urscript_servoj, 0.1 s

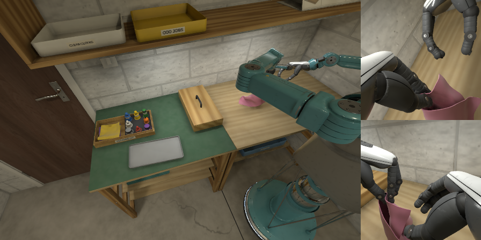R joints 66 45 -73 93 88 -31 40, 543 -83 1012, -15 73 -67, 98 20 1, 34, tips 15 22 125, 21 71 126, 4 71 125. L joints 90 21 -94 83 71 -48 34, 562 6 1003, -5 -7 -100, -81 59 0, 0, tips 14 -39 125, 21 -48 125, 5 -47 126. Torso joints 362. Base. Camera -118 705 1609, 65 -13 -75, -26 -96 -6
servoj([1.1518, 0.7892, -1.2770, 1.6276, 1.5300, -0.5334, 0.6997]) # right
rq_move(165) # right
set_thumb([0.015, 0.022, 0.125]) # right
set_index([0.021, 0.071, 0.126]) # right
set_middle([0.004, 0.071, 0.125]) # right
servoj([1.5641, 0.3751, -1.6492, 1.4451, 1.2324, -0.8383, 0.5896]) # left
rq_move(255) # left
set_thumb([0.014, -0.039, 0.125]) # left
set_index([0.021, -0.048, 0.125]) # left
set_middle([0.005, -0.047, 0.126]) # left
set_torso([0.362])
set_base([0.000, 0.000, 0.0000])

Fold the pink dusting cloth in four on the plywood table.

servoj([1.1662, 0.7758, -1.2783, 1.6280, 1.5093, -0.5419, 0.7308]) # right
rq_move(166) # right
set_middle([0.004, 0.072, 0.125]) # right
servoj([1.5578, 0.3734, -1.6391, 1.4196, 1.2870, -0.8254, 0.4905]) # left
rq_move(254) # left
set_thumb([0.018, -0.066, 0.114]) # left
set_index([0.019, -0.031, 0.117]) # left
set_middle([0.005, -0.039, 0.121]) # left
